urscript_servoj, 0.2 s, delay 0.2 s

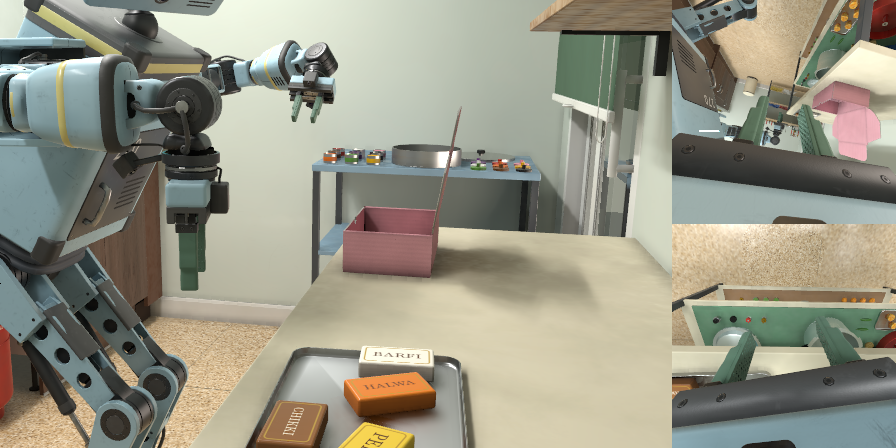R joints 120 82 -91 93 91 -91 -4, 449 -548 911, -1 1 -100, -26 96 1, 72. L joints 100 94 -61 111 143 -84 -70, 368 360 1046, -3 -77 -64, 100 0 -4, 36. Torso joints 385. Base. Camera 799 -1396 1168, -19 96 -21, 98 20 2
servoj([2.0962, 1.4361, -1.5912, 1.6245, 1.5827, -1.5807, -0.0774]) # right
rq_move(89) # right
servoj([1.7407, 1.6380, -1.0613, 1.9433, 2.4904, -1.4634, -1.2147]) # left
rq_move(171) # left
set_torso([0.385])
set_base([0.000, 0.000, 0.0000])

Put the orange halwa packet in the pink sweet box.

servoj([2.0938, 1.4314, -1.5930, 1.6141, 1.5839, -1.5779, -0.0827]) # right
servoj([1.7411, 1.6307, -1.0598, 1.9415, 2.4863, -1.4629, -1.2081]) # left
set_base([0.004, -0.007, 0.0063])
